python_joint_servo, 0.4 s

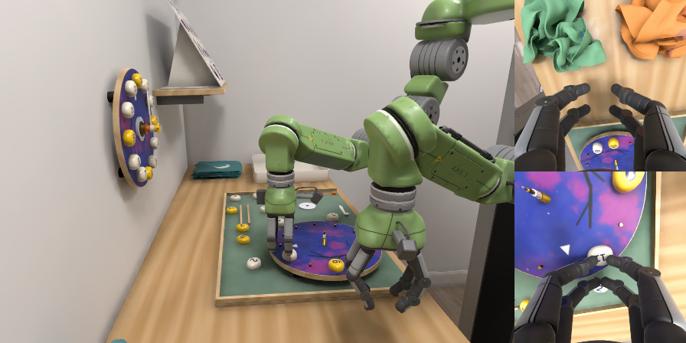R joints -30 33 20 56 126 140 76, 554 75 68, 0 1 -100, 19 98 1, 11, tips 18 -11 145, 18 17 146, -18 7 144, -18 -7 144. L joints 22 -27 89 55 111 158 -101, 430 339 123, 0 0 -100, 98 -18 0, 29, tips 19 23 147, 18 -23 146, -18 -23 146, -18 22 146. Torso joints 682. Base. Camera 643 784 463, -5 -96 -29, -100 6 -2
right.servo_j([-0.516, 0.568, 0.354, 0.981, 2.207, 2.447, 1.334])
right.gripper.move(0.011)
right.move_thumb(0.018, -0.011, 0.145)
right.move_index(0.018, 0.017, 0.146)
right.move_middle(-0.018, 0.007, 0.144)
right.move_ring(-0.018, -0.007, 0.144)
left.servo_j([0.384, -0.473, 1.551, 0.954, 1.942, 2.761, -1.764])
left.gripper.move(0.029)
left.move_thumb(0.019, 0.023, 0.147)
left.move_index(0.018, -0.023, 0.146)
left.move_middle(-0.018, -0.023, 0.146)
left.move_ring(-0.018, 0.022, 0.146)
torso.move(0.682)
base.move(0.000, 0.000, 0.000)

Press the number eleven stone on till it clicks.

right.servo_j([-0.500, 0.557, 0.402, 0.978, 2.145, 2.501, 1.278])
right.gripper.move(0.056)
right.move_thumb(0.018, -0.036, 0.146)
right.move_index(0.018, 0.036, 0.147)
right.move_middle(-0.018, 0.036, 0.147)
right.move_ring(-0.018, -0.036, 0.147)
left.servo_j([0.385, -0.482, 1.560, 0.957, 1.940, 2.763, -1.767])
left.move_thumb(0.019, 0.022, 0.146)
left.move_index(0.018, -0.023, 0.147)
left.move_middle(-0.018, -0.023, 0.147)
